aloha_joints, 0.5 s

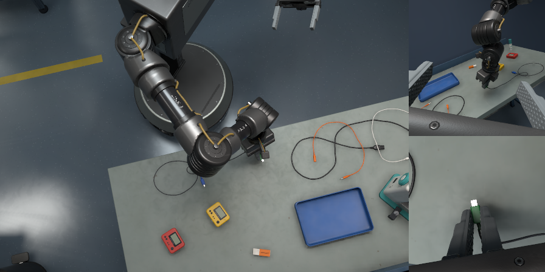R joints 95 30 -117 111 -74 -28 19, 543 -273 57, 37 -20 -91, -47 -88 1, 11. L joints 45 52 -38 142 -32 -7 -122, 420 80 335, 29 -95 -7, -87 -24 -44, 110. Torso joints 742. Camera 495 -575 1436, -12 18 -98, 86 52 0
[0.789, 0.906, -0.672, 2.470, -0.552, -0.115, -2.122, 1.00, 1.657, 0.516, -2.050, 1.934, -1.284, -0.490, 0.338, 0.10, 0.742]

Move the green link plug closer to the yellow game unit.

[0.782, 0.906, -0.673, 2.470, -0.550, -0.116, -2.130, 1.00, 1.563, 0.312, -2.036, 1.650, -1.256, -0.454, 0.349, 0.00, 0.745]
